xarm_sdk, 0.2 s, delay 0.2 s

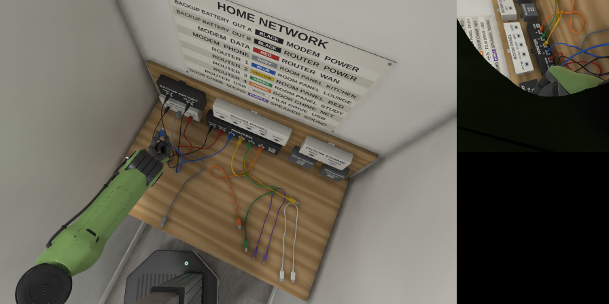R -69 -640 1039, -13 -87 47, -80 -19 -57, 1, tips 12 34 124, 17 55 124, 6 45 63, -10 43 56. Base. Camera -319 -244 2063, 1 -31 -95, -100 -2 -1
arm.set_servo_cartesian([-68.7, -639.7, 1038.8, -50.7, -42.4, 142.7])
arm.set_gripper_position(10)
arm.move_thumb(12.2, 33.8, 124.0)
arm.move_index(16.6, 55.0, 124.4)
arm.move_middle(6.4, 44.9, 63.1)
arm.move_ring(-10.0, 42.6, 55.6)
base.move(0.0, 0.0, 0.0)

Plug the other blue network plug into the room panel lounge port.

arm.set_servo_cartesian([-69.0, -640.0, 985.5, -51.7, -42.4, 142.8])
arm.set_gripper_position(0)
arm.move_thumb(18.6, 63.7, 111.1)
arm.move_index(21.1, 29.9, 111.7)
arm.move_middle(6.4, 44.9, 62.9)
arm.move_ring(-10.0, 42.7, 55.6)
